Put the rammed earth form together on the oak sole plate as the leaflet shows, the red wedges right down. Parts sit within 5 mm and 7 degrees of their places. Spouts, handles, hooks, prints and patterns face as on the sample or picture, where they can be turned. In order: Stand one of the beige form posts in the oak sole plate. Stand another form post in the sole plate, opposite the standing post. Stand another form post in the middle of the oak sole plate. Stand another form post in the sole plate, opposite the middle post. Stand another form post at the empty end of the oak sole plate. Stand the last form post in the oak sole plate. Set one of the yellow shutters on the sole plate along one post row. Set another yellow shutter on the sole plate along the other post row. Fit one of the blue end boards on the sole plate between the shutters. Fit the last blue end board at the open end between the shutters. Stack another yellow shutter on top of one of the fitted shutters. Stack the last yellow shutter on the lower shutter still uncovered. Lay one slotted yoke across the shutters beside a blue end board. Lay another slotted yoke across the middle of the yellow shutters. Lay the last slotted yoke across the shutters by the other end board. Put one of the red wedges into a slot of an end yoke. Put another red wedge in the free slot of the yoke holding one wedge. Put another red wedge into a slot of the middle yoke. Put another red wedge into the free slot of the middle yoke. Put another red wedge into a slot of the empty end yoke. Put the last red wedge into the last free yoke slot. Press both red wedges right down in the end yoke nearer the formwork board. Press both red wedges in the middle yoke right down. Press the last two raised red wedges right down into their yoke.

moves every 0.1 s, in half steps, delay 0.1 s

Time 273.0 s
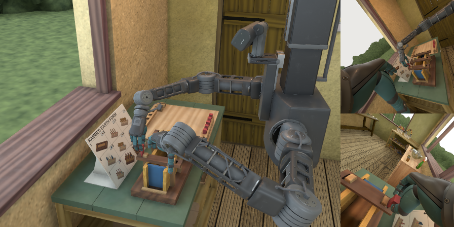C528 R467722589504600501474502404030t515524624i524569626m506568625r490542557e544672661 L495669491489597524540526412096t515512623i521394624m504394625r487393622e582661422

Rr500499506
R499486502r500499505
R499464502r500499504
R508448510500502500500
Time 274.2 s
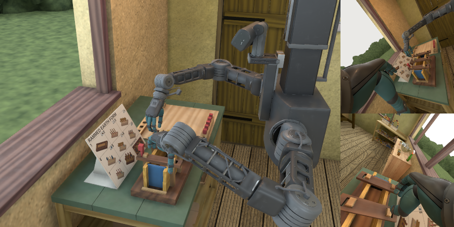C528 R487711615503600501445502416033t515523624i524571625m506571625r490540566e571664692 L495669491489596524540526412096t515512623i521394624m504394625r487393622e582661422

R566516578499538502500
R566520578499538502500
R566520578502536501500
R566526578500536500500
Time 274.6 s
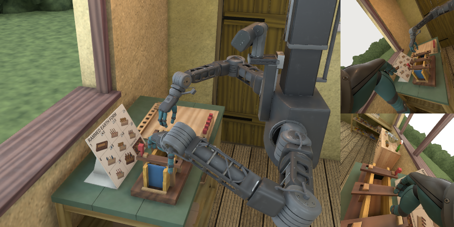C528 R503715634501600501422501437033t515523624i524571625m506571625r490540566e593664703 L495669491489596524540526412096t515512623i521394624m504394625r487393622e582662423

R563526579499538502500
R565528580502538501500
R564528577502536501500
R565532576499536502500
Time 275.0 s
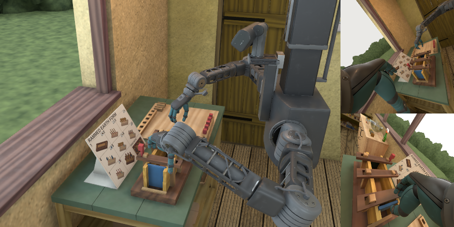C528 R514720649500600501409500458033t515523624i524571625m506571625r490540566e617666706 L495669491489597524540526412096t515512623i521394624m504394625r487393622e582662423

R564534577499538502500
R564538577501538503500
R562540573501536503500
R562542573499536502500
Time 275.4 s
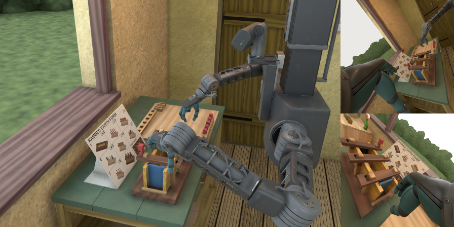C528 R528727665498600500401498484033t515523624i524571625m506571625r490540566e638665703 L495669491489597524540526412096t515512623i521394624m504394625r487393622e582662423

R562546573499538502500e577498473
R560550572501536503500e568502472
R558556569501534503500e560502474
R552562562499530502500e544502481
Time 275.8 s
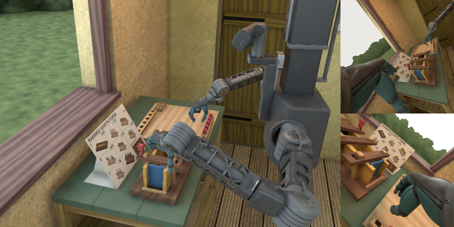C528 R542739682496600500401496514033t515523624i524571625m506571625r490540566e653664697 L495669491489597524540526412096t515512623i521394624m504394625r487393622e582661422

R545566553500520500500e528504487
R531558537500512500500e513506494
R517544521e504508498 Le497502501
R508526510
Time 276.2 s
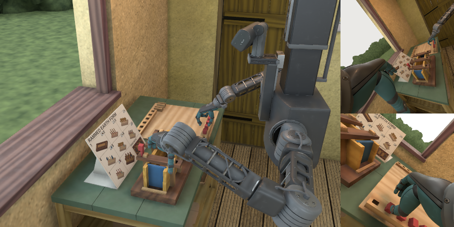C528 R549751690495600500403495525033t515523624i524571625m506571625r490540566e657666695 L495669491489597524540526412096t515512623i521394624m504394625r487393622e582662423

hold
hold
hold
R500500500
hold
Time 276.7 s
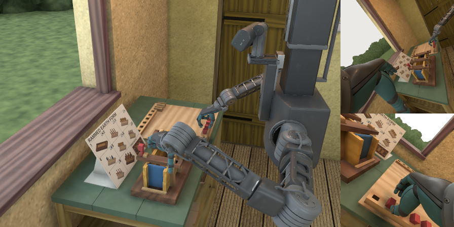C528 R549752691495600500403495524033t515523624i524571625m506571625r490540566e657666695 L495669491489597524540526412096t515512623i521394624m504394625r487393622e582662423

hold
R498516499502502501500
R497532498502504501500
R498536496501504503500
R501528498
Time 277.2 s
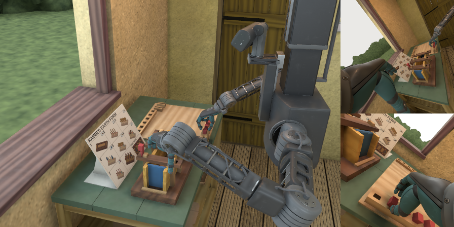C528 R548757690494600501404494526033t515523624i524571625m506571625r490540566e655668696 L495669491489597524540526412096t515512623i521394624m504394625r487393622e582662423

R502516501500500500500
R500506500
hold
hold
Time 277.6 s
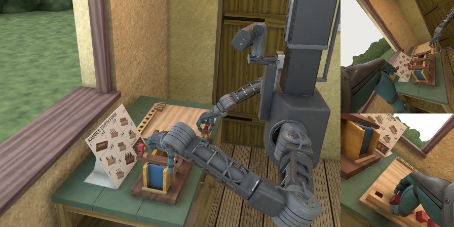C528 R549760690494600501404494526033t515523624i524571625m506571625r490540566e654669696 L495669491489597524540526412096t515512623i521394624m504394625r487393622e582662423

Rt500504500i500495500m500495500
hold
Rt500504500i500495500m500495500
Rt500503500i500494500m500495500
Rt500503500i500495500m500495500
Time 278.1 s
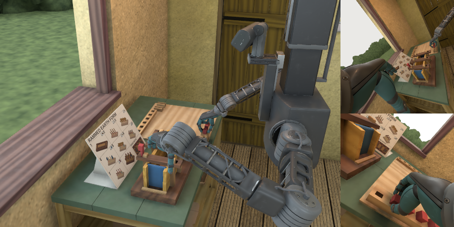C528 R549759690494600501404494526022t515528624i524565626m506565625r490540566e654669696 L495669491489597524540526412096t515512623i521394624m504394625r487393622e582662423

Rt500503500i500494500m500498500
Rt500501500i500500499m500501499
Rt500505499i499496499m500496499
Rt501512497i499493498m500493498r500500497
Rt501516495i499490497m499490497
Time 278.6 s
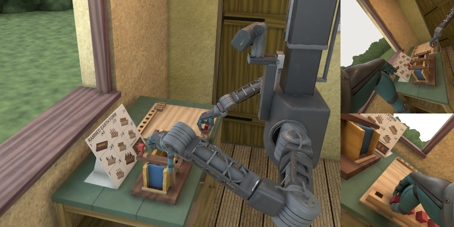C528 R549759690494600501404494526019t515529624i524563626m506563625r490540566e654669696 L495669491489597524540526412096t515512623i521394624m504394625r487393622e582662423

Rr500500497
Rt501516495i498490497m499491496r500500497
hold
Rr500500497
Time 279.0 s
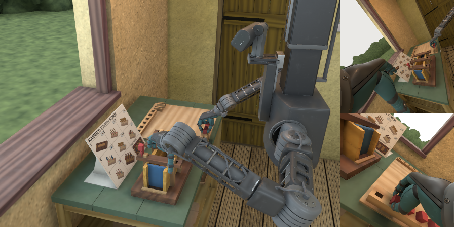C528 R548759690494600501404494526017t515530624i524562626m506562625r490540561e654669696 L494669491489597524540526412096t515512623i521394624m504394625r487393622e582662423

R502496501r500501497
R503478499
R504458498
R507446497m500491497r500501498
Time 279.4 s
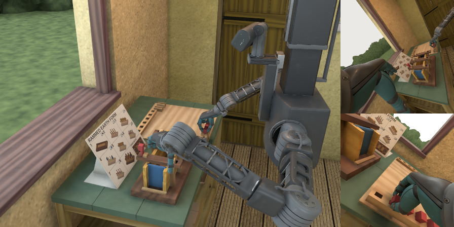C528 R549756690494600501404494526017t515530624i523562626m506562625r490541558e656667696 L495669491489597524540526412096t515512623i521394624m504394625r487393622e582662423

R507442493500498500500e527484484
R510436470500488500500
R510432447500476500500
R506438432500458500500
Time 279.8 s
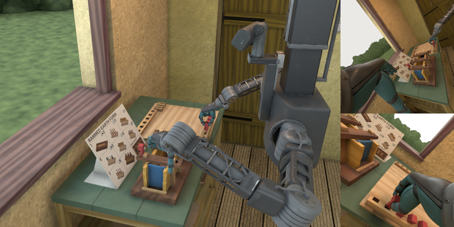C528 R551743686494600501402494521017t515530624i523561626m506562626r490542556e662661692 L495669491489597524540526412096t515512623i521394624m504394625r487393622e582661422

R496446426500444500500e493452500
R487456425500436500500e479464510
R482462424502434501500e470482517
R479468425502434501500e461502523
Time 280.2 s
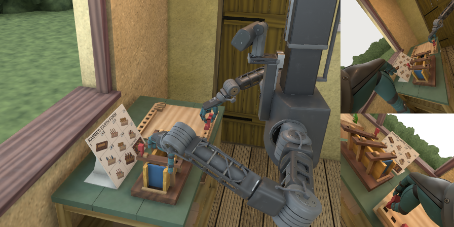C528 R550733670494600499402494480017t515530624i523561626m506562626r490542556e658654693 L495669491489597524540526412096t515512623i521394624m504394625r487393622e582661422

R478472424500434500500
R475474424500434500500
R475474424500434500500
R475476424500434500500
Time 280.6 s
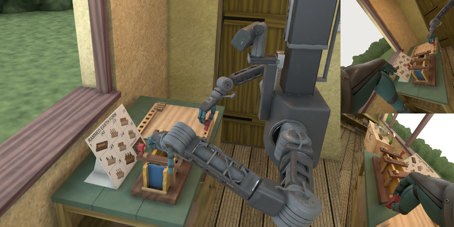C528 R545726652495600497427494432017t515530624i523561626m506562626r490542556e646658700 L495669491489597524540526412096t515512623i521394624m504394625r487393622e582661422

R473478423500434500500
R471480424500434500500
R471480424502434501500
R471482424502434501500
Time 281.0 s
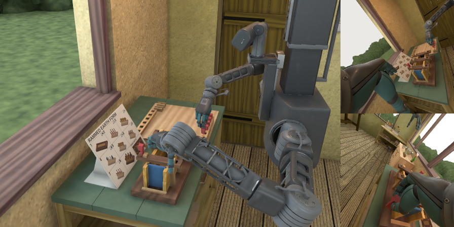C528 R540722638496600495462494408017t515530624i523561626m506562626r490542556e624664705 L495669491489597524540526412096t515512623i521394624m504394625r487393622e582661422

R469484423502434501500
R466484423502436501500e362516489
R466484423502436501500e362512475
R468486424503436499500
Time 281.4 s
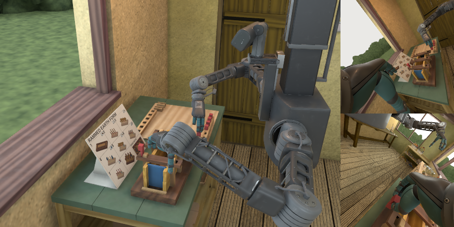C528 R534718622498600495509496400017t515530624i523561626m506562626r490542556e596668703 L495669491489597524540526412096t515512623i521394624m504394625r487393622e582662423

R469488423503434499500
R466488423503434499500
R464488422502434501500
R463490424502436501500
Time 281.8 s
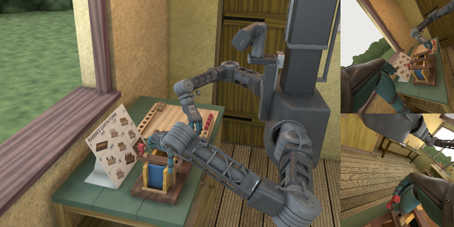C528 R527715606500600497555497416017t515530624i523561626m506562626r490542556e568671690 L495669491489597524540526412096t515512623i521394624m504394625r487393622e582662423

R463492424504436500500
R461494420504436500500e399494387
R458496418504438500500e412488381
R456498421503450502500e427488381
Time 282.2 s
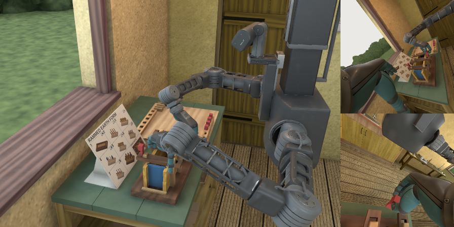C528 R519714590501600499587499451017t515530624i523561626m506562626r490542556e547670666 L495669491489597524540526412096t515512623i521394624m504394625r487393622e582661422

R456502429502464501500e447494394
R463506450502480501500e468494424
R474510471
R486506489
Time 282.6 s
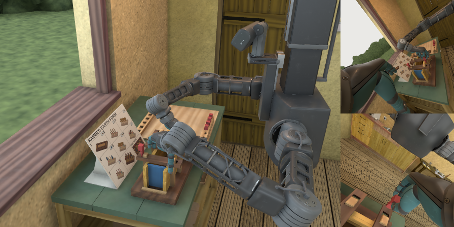C528 R511714577501600501596500472017t515530624i523561626m506562626r490542556e539669649 L494669491489597524540526412096t515512623i521394624m504394625r487393622e582661422

hold
hold
hold
hold
hold
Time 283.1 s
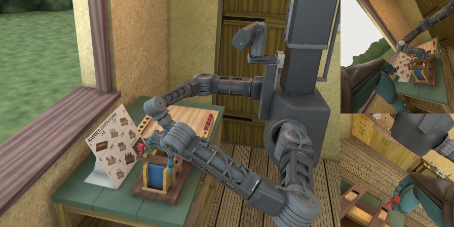C528 R510715576500600501596500472017t515530624i523561626m506562626r490542556e539669649 L495669491489597524540526412096t515512623i521394624m504394625r487393622e582661422

hold
R499514502499500502500
R497526505500498504500
R497530505
R496522502501500503500
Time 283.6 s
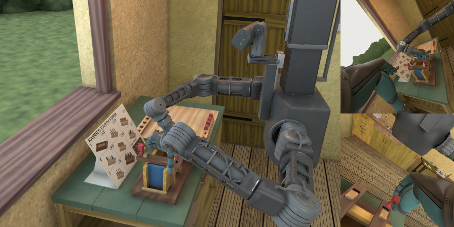C528 R509718577498600501596502473017t515530624i523561626m506562626r490542556e539671649 L495669491489597524540526412096t515512623i521394624m504394625r487393622e582661422

R497520501
R500516500
hold
R500502500
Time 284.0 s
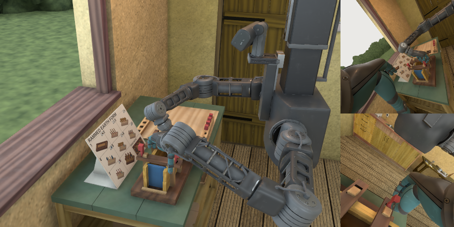C528 R509722577498600501596502472017t515530624i523561626m506562626r490542556e539673649 L495669491489597524540526412096t515512623i521394624m504394625r487393622e582661422

hold
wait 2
Rt501509498i500495499m500496498
Rt500499500i500499500m500499500
Rt500498500i500502500m500502500
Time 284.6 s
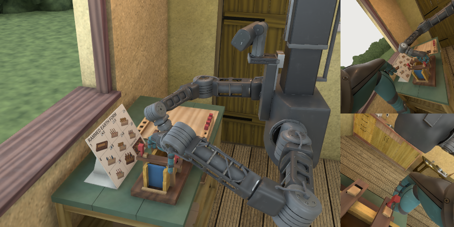C528 R509722577498600501596503472018t515529624i524562626m506562626r490542556e539673649 L495669491489597524540526412096t515512623i521394624m504394625r487393622e582661422

Rt500496500i499504500m500504500
Rt500496500i500508500m500507500r500499502
Ri500506500r500499505
Rt500499500r500498506
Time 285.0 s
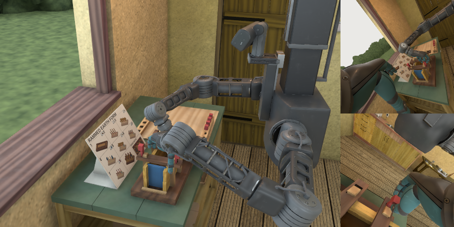C528 R509722577498600501596503472030t515524624i523569626m506569626r490541559e539673649 L495669491489597524540526412096t515512623i521394624m504394625r487393622e582661422

Ri500500499r500499506
R500488500m500500499r500499505
R500466500r500500503
R506456516500502500500
